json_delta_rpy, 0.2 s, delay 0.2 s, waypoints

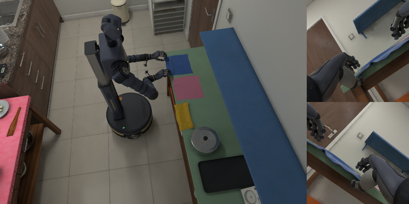R 473 30 785, 86 8 -51, 51 8 86, 40, tips 15 21 124, 21 75 125, 4 76 125, -12 75 122, -28 76 109. L 481 224 786, 85 -15 -51, -50 12 -86, 36, tips 15 -23 124, 21 -73 125, 4 -75 125, -12 -73 122, -28 -76 109. Base. Camera 192 -1178 2378, 5 50 -86, 98 -19 -6

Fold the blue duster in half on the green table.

{"right": {"position": {"x": 6.2, "y": -0.1, "z": 2.7}, "rotation": {"roll": 0.1, "pitch": -1.8, "yaw": 0.0}, "grip": 0.28, "thumb": {"thumb_x": 0.1, "thumb_y": 6.2, "thumb_z": 0.7}, "index": {"index_x": 0.0, "index_y": -8.2, "index_z": 0.0}, "middle": {"middle_x": 0.0, "middle_y": -8.4, "middle_z": 0.0}, "ring": {"ring_x": 0.0, "ring_y": -7.8, "ring_z": 0.0}, "little": {"little_x": 0.0, "little_y": -5.7, "little_z": 0.0}}, "left": {"position": {"x": 5.7, "y": -2.2, "z": 2.4}, "rotation": {"roll": -0.2, "pitch": -1.9, "yaw": 0.0}, "grip": 0.28, "thumb": {"thumb_x": -0.1, "thumb_y": -3.5, "thumb_z": -0.2}, "index": {"index_x": 0.0, "index_y": 4.7, "index_z": 0.2}, "middle": {"middle_x": 0.0, "middle_y": 6.1, "middle_z": 0.3}, "ring": {"ring_x": 0.0, "ring_y": 5.7, "ring_z": 0.0}, "little": {"little_x": -0.1, "little_y": 6.7, "little_z": 0.0}}, "base": {"forward": 0.4, "left": 0.0, "turn_left": 0.0}}
